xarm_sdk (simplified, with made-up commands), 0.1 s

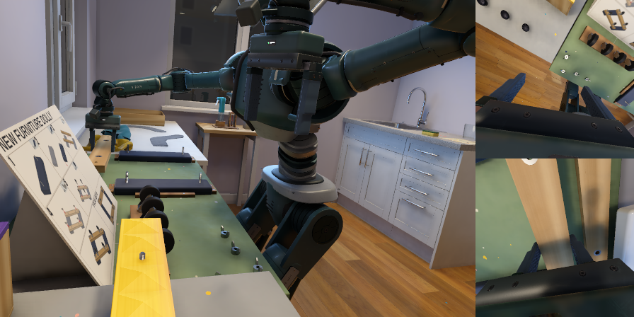R 517 -362 84, 1 0 -100, 100 -2 1, 55. L 221 412 320, 0 0 -100, 28 -96 0, 110. Base. Camera 428 864 370, -32 -92 -23, -95 30 11
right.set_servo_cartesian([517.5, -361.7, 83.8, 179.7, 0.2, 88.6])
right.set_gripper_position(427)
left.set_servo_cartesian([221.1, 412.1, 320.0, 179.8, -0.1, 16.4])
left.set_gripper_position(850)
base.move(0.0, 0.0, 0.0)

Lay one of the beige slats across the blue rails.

right.set_servo_cartesian([477.8, -352.8, 112.4, 179.8, 0.2, 89.1])
right.set_gripper_position(343)
left.set_servo_cartesian([220.9, 412.1, 320.0, 179.7, -0.1, 16.4])
base.move(-0.1, 0.0, 0.0)
